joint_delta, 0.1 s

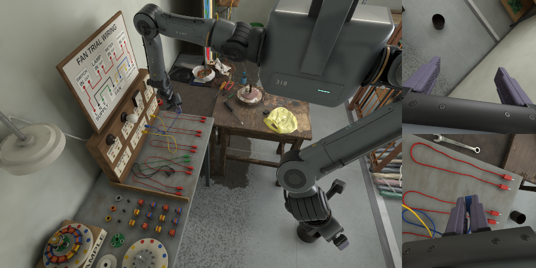R joints -17 102 -76 103 -16 4 54, -51 -594 133, -33 7 -94, -57 77 26, 12. L joints 120 -5 -140 89 -75 41 123, 457 152 387, -22 48 -85, 67 71 22, 94. Torso joints 607. Camera 771 -65 1040, -59 -28 -76, -39 92 -4

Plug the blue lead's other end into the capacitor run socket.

R475518456521631403346488
